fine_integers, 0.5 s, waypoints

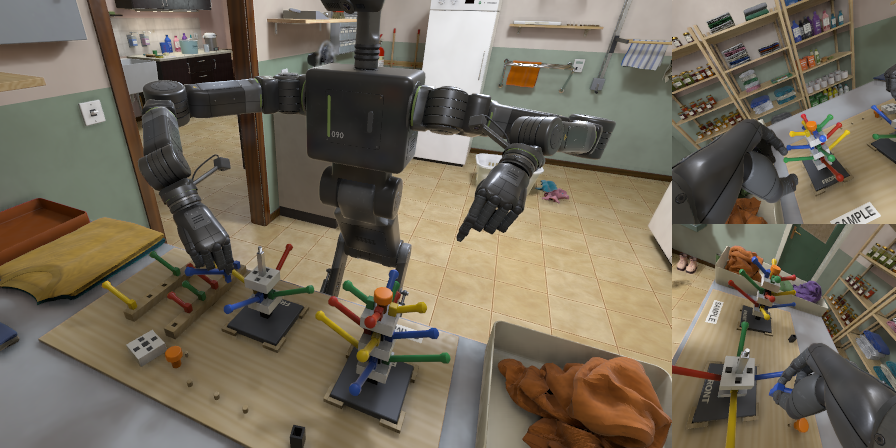R 504 -95 195, -14 7 -99, 45 89 0, 0, tips 15 35 124, 16 57 125, 6 44 67, -10 40 59, -20 38 54. L 356 332 312, 24 -34 -91, -97 0 -26, 18, tips 15 -24 124, 16 -70 125, 6 -44 74, -10 -40 66, -22 -39 60. Base. Camera 957 341 644, -79 -34 -50, -41 91 2
50385,-9512,19479,-6933,-29087,-510,10,1493,3545,12375,1591,5741,12540,623,4369,6699,-953,4018,5900,-2044,3799,5409,35558,33214,31177,20729,-21818,6533,1808,1511,-2377,12395,1559,-6994,12527,602,-4376,7405,-970,-4039,6591,-2164,-3908,5985,0,0,0

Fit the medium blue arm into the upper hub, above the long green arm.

47962,-3742,22710,5078,-29579,334,0,2037,7283,10388,2397,2048,10250,616,4359,6674,-970,4044,5862,-1987,3787,5418,35577,33264,31153,20725,-21817,6536,1760,1513,-2387,12396,1550,-6954,12521,593,-4391,7431,-973,-4053,6593,-2114,-3907,5925,-8,-1,-1
